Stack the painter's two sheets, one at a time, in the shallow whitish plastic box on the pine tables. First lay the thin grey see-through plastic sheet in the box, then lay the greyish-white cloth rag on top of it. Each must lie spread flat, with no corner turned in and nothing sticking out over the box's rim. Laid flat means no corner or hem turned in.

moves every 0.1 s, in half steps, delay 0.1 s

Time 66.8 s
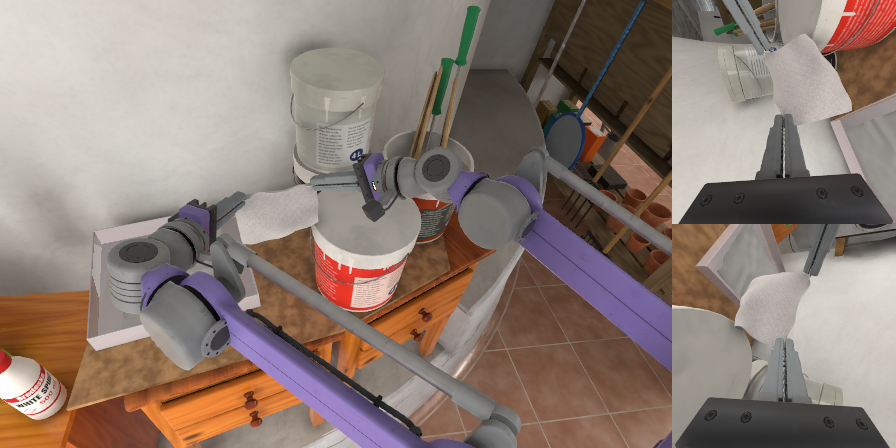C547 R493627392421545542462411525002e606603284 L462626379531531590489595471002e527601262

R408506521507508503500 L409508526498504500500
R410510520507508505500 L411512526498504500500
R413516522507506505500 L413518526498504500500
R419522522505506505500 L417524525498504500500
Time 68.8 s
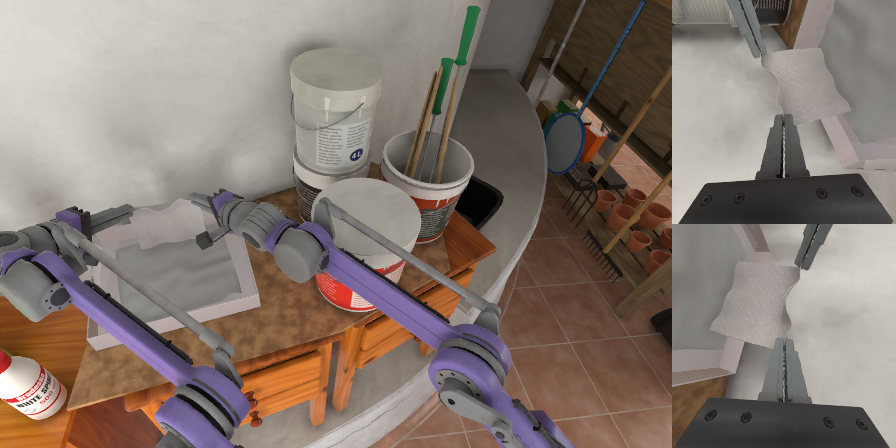C547 R428661413427532561476405520002e557645313 L397661402537538585485593465002e463649296

hold
hold
hold
hold
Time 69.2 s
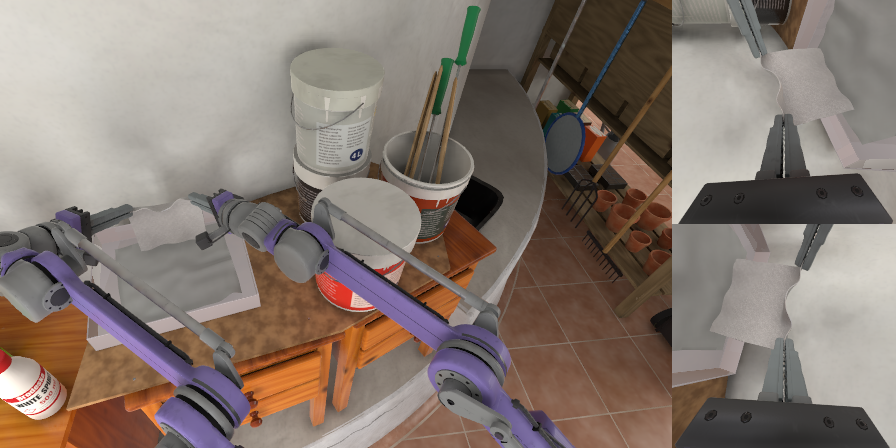C547 R428661413427532561476405520002e557645313 L397661402536538585485593465002e463649296

hold
hold
hold
hold
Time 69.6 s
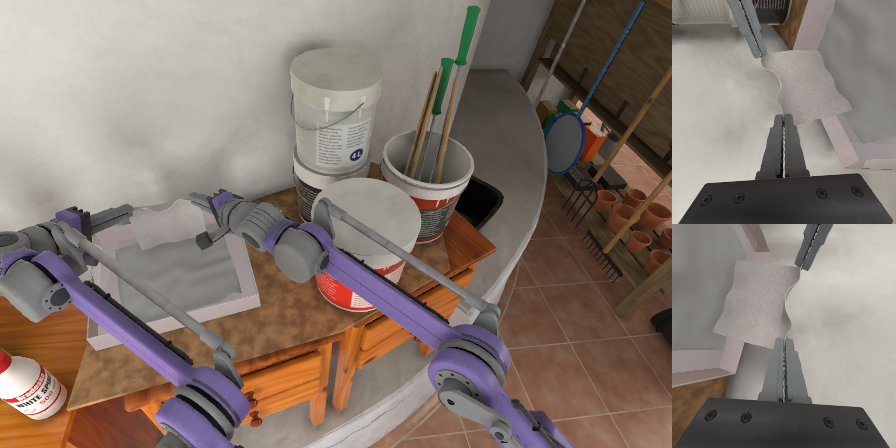C547 R428661413427532561476405520002e557645313 L397661402537538585485593465002e463649296

hold
hold
hold
hold
